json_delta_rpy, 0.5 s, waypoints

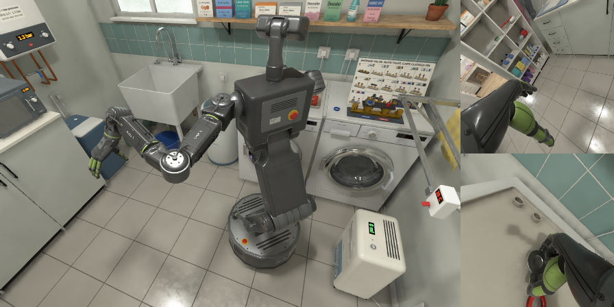R 634 -462 870, 0 0 -100, 77 -64 0, 30, tips 15 16 108, 16 78 109, 6 44 67, -10 42 59, -22 41 54. L 77 698 1084, 0 -1 -100, 24 -97 1, 96, tips 15 12 123, 21 -106 124, 4 -106 125, -13 -107 122, -28 -104 102. Base. Camera -689 468 1700, 68 -25 -68, -39 -92 -5

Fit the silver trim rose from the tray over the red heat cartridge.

{"right": {"position": {"x": 2.6, "y": -59.1, "z": -0.9}, "rotation": {"roll": -0.1, "pitch": 0.0, "yaw": 0.0}, "grip": 0.28, "thumb": {"thumb_x": 0.0, "thumb_y": 2.0, "thumb_z": -0.2}, "index": {"index_x": -0.2, "index_y": -2.6, "index_z": -0.6}, "middle": {"middle_x": 0.0, "middle_y": 0.0, "middle_z": 0.5}, "ring": {"ring_x": -0.2, "ring_y": 0.2, "ring_z": -0.1}, "little": {"little_x": 0.8, "little_y": -0.9, "little_z": 0.5}}, "left": {"position": {"x": -0.2, "y": 0.1, "z": -0.1}}, "base": {"forward": -0.2, "left": 0.1, "turn_left": 0.0}}
